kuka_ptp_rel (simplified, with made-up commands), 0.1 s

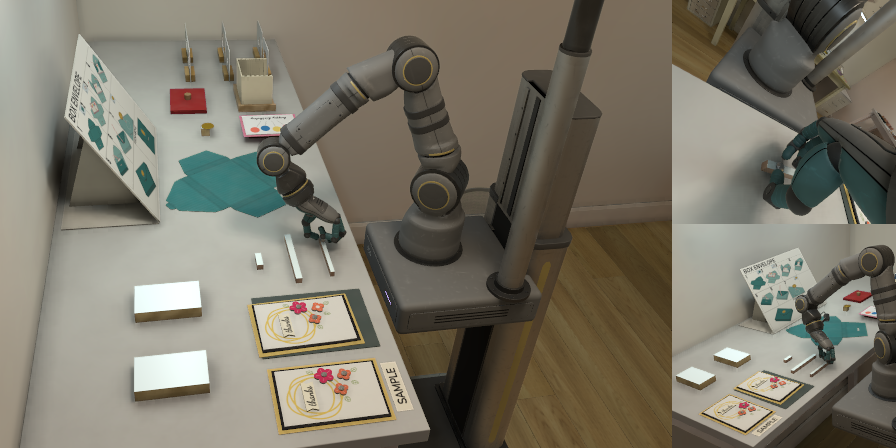R joints 33 14 31 120 8 82 -159, 299 12 11, 0 1 -100, -90 43 0, 8, tips 15 25 91, 15 54 91, 5 37 62. Torso joints 503. Base. Camera 587 1155 900, -22 -79 -58, -97 21 7

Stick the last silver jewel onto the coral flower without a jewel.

GRIP(6.2)
SET_thumb({thumb_x 0.0, thumb_y 1.9, thumb_z 0.0})
SET_index({index_x 0.1, index_y -3.4, index_z 0.2})
